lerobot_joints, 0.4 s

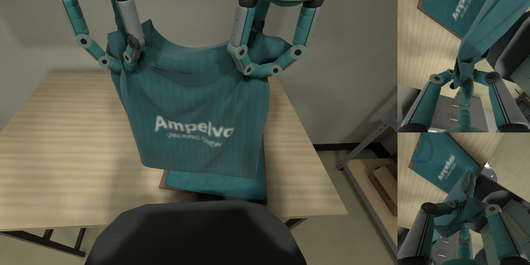R joints 120 26 -69 108 -109 143 40, 342 -101 385, 0 0 -100, -100 5 0, 2, tips 0 -15 144, 6 5 142, -4 4 141. L joints 132 27 -90 101 -93 124 -94, 378 94 385, 0 0 -100, -62 -79 0, 6, tips 0 10 147, 5 -10 147, -11 -2 147. Torso joints 307. Base. Head -3 50. Camera 102 -6 537, 64 -3 -77, -5 -100 0
{"right_j1.pos": 119.6, "right_j2.pos": 26.4, "right_j3.pos": -69.2, "right_j4.pos": 108.0, "right_j5.pos": -108.6, "right_j6.pos": 143.4, "right_j7.pos": 40.2, "right_grip.pos": 2, "right_thumb_x.pos": 0.0, "right_thumb_y.pos": -14.6, "right_thumb_z.pos": 143.9, "right_index_x.pos": 6.0, "right_index_y.pos": 4.5, "right_index_z.pos": 141.6, "right_middle_x.pos": -3.6, "right_middle_y.pos": 3.9, "right_middle_z.pos": 140.5, "left_j1.pos": 131.6, "left_j2.pos": 26.9, "left_j3.pos": -90.5, "left_j4.pos": 101.4, "left_j5.pos": -93.2, "left_j6.pos": 124.0, "left_j7.pos": -93.5, "left_grip.pos": 4, "left_thumb_x.pos": 0.0, "left_thumb_y.pos": 10.4, "left_thumb_z.pos": 146.9, "left_index_x.pos": 5.2, "left_index_y.pos": -10.0, "left_index_z.pos": 146.6, "left_middle_x.pos": -10.5, "left_middle_y.pos": -1.9, "left_middle_z.pos": 147.2, "t1.pos": 306.6, "forward.pos": 0.0, "left.pos": 0.0, "turn_left.pos": 0.0, "pan.pos": -3.0, "tilt.pos": 50.0}

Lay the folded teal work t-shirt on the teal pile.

{"right_j1.pos": 119.7, "right_j2.pos": 26.2, "right_j3.pos": -69.3, "right_j4.pos": 107.8, "right_j5.pos": -108.7, "right_j6.pos": 143.4, "right_j7.pos": 40.3, "right_grip.pos": 17, "right_thumb_x.pos": 0.0, "right_thumb_y.pos": 11.9, "right_thumb_z.pos": 126.4, "right_index_x.pos": -21.0, "right_index_y.pos": -12.1, "right_index_z.pos": 117.1, "right_middle_x.pos": 21.3, "right_middle_y.pos": -12.2, "right_middle_z.pos": 116.7, "left_j1.pos": 131.6, "left_j2.pos": 27.2, "left_j3.pos": -90.6, "left_j4.pos": 101.5, "left_j5.pos": -93.2, "left_j6.pos": 124.0, "left_j7.pos": -93.7, "left_grip.pos": 32, "left_thumb_x.pos": 0.0, "left_thumb_y.pos": -22.7, "left_thumb_z.pos": 122.6, "left_index_x.pos": -29.1, "left_index_y.pos": 16.8, "left_index_z.pos": 108.5, "left_middle_x.pos": 30.0, "left_middle_y.pos": 17.2, "left_middle_z.pos": 108.0, "t1.pos": 306.6, "forward.pos": -0.5, "left.pos": -70.9, "turn_left.pos": 0.0, "pan.pos": -2.9, "tilt.pos": 50.0}
